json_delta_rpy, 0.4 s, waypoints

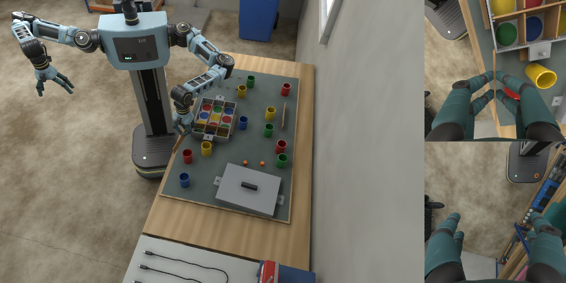R 296 -371 232, 0 0 -100, 0 100 0, 112, tips 19 -66 131, 19 66 131, -19 66 131, -19 -66 131. L 510 195 111, 2 -1 -100, 53 85 0, 0, tips 19 6 131, 19 -8 131, -19 -7 131, -19 7 130. Base. Camera 1359 204 1135, -60 8 -80, 13 99 1

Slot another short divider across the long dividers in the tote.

{"right": {"position": {"x": 0.2, "y": 0.3, "z": 0.0}, "rotation": {"roll": -0.1, "pitch": -0.1, "yaw": 0.0}}, "left": {"position": {"x": -58.2, "y": 71.4, "z": 7.9}, "rotation": {"roll": -1.0, "pitch": -0.6, "yaw": -27.7}, "thumb": {"thumb_x": 0.0, "thumb_y": -12.6, "thumb_z": -6.5}, "index": {"index_x": 0.0, "index_y": 20.1, "index_z": -10.8}, "middle": {"middle_x": 0.0, "middle_y": 17.4, "middle_z": -10.0}, "ring": {"ring_x": 0.0, "ring_y": -17.0, "ring_z": -9.3}}}
